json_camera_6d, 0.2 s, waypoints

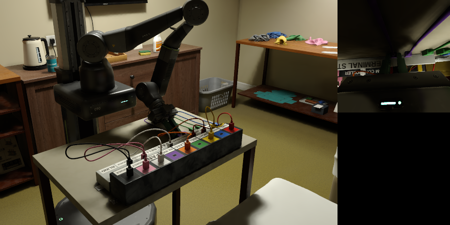R 30 81 1252, 55 76 -35, 74 -25 62, 15. Base. Camera 566, 0 -93 -38
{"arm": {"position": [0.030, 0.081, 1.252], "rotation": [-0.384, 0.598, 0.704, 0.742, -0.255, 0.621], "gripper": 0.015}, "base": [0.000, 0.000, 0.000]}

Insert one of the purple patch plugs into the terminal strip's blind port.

{"arm": {"position": [0.029, 0.064, 1.244], "rotation": [-0.383, 0.579, 0.720, 0.742, -0.272, 0.613], "gripper": 0.000}, "base": [0.000, 0.000, 0.000]}
